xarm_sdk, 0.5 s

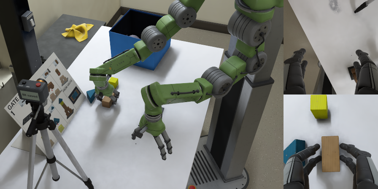R 532 -215 30, -22 -30 -93, -80 59 0, 52, tips 18 -36 147, 18 32 147, -18 32 147, -18 -33 147. L 479 313 250, 0 0 -100, 54 -84 0, 126, tips 18 74 147, 18 -74 147, -18 -74 147, -18 74 147. Base. Camera 786 1124 1297, -23 -70 -67, -95 30 1
right.set_servo_cartesian([532.5, -215.1, 30.5, -179.9, -22.1, -126.5])
right.set_gripper_position(349)
right.move_thumb(18.4, -35.6, 146.8)
right.move_index(18.4, 32.2, 146.9)
right.move_middle(-18.4, 32.1, 146.9)
right.move_ring(-18.4, -33.2, 147.0)
left.set_servo_cartesian([479.2, 312.8, 250.0, 179.8, 0.0, 32.3])
left.set_gripper_position(850)
left.move_thumb(18.4, 74.0, 146.6)
left.move_index(18.4, -74.1, 146.5)
left.move_middle(-18.4, -74.1, 146.5)
left.move_ring(-18.4, 74.1, 146.5)
base.move(0.0, 0.0, 0.0)

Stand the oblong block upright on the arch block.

right.set_servo_cartesian([532.5, -215.3, 29.6, -179.8, -22.0, -126.3])
right.set_gripper_position(172)
right.move_thumb(18.4, -26.3, 146.9)
right.move_index(18.4, 24.8, 146.9)
right.move_middle(-18.4, 25.7, 146.6)
right.move_ring(-18.4, -27.0, 146.7)
left.set_servo_cartesian([479.2, 312.7, 250.0, 179.8, 0.0, 32.4])
base.move(-0.2, 0.0, 0.0)
